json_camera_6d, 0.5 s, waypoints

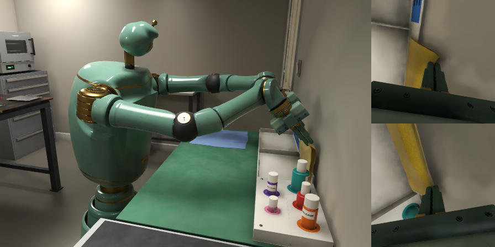R 393 56 881, 64 76 2, 71 -59 -37, 2. L 445 4 1064, 65 76 3, 71 -59 -38, 2. Base. Camera 1316, 1 -96 -28
{"right": {"position": [0.393, 0.056, 0.881], "rotation": [0.273, -0.252, 0.928, 0.714, -0.593, -0.371], "gripper": 0.002}, "left": {"position": [0.445, 0.004, 1.064], "rotation": [0.267, -0.267, 0.926, 0.713, -0.591, -0.376], "gripper": 0.002}, "base": [0.000, 0.000, 0.000]}

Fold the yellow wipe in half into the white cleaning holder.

{"right": {"position": [0.371, 0.096, 0.900], "rotation": [0.273, -0.256, 0.927, 0.745, -0.553, -0.373], "gripper": 0.000}, "left": {"position": [0.422, 0.044, 1.081], "rotation": [0.266, -0.269, 0.926, 0.741, -0.557, -0.375], "gripper": 0.000}, "base": [0.000, 0.000, 0.000]}
